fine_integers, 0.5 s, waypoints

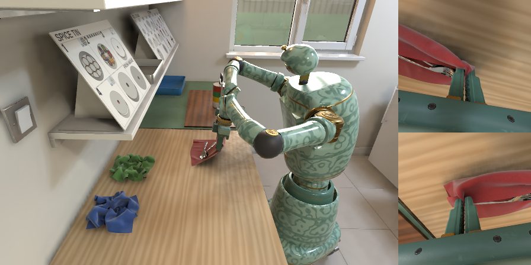R 515 -31 84, 20 0 -98, 5 100 1, 4. L 530 141 87, 15 -1 -99, 0 100 -1, 5. Base. Camera 615 1111 676, 0 -88 -47, -100 -1 2
51451,-3131,8407,773,29374,45,418,52954,14060,8747,-30,29959,-195,485,0,0,0

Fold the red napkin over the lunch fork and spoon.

47452,-3184,7407,756,28471,60,317,48954,14007,7747,-26,29252,-187,302,10,45,-1
